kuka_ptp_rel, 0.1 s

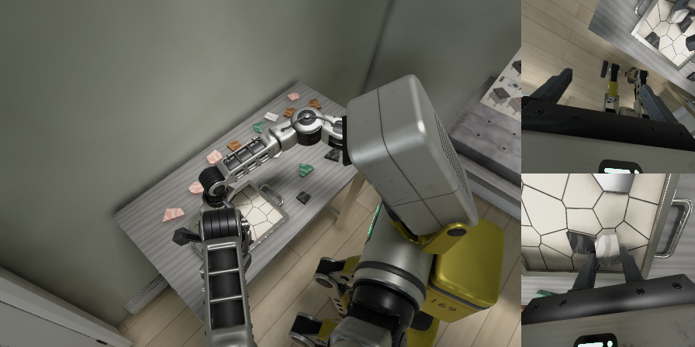R joints 86 0 -103 60 94 -77 -116, 505 28 852, 0 0 -100, 8 100 0, 38. L joints -28 130 46 121 -54 81 -126, 340 218 1081, 0 0 -100, 0 -100 0, 110. Torso joints 395. Base. Camera 179 394 1766, 26 -51 -82, -89 -46 0

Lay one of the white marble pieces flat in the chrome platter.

R: PTP_REL {A1 -0.45, A2 -0.14, A3 -0.12, A4 -0.33, A5 -0.26, A6 0.30, A7 -0.11}
R: GRIP(27.7)
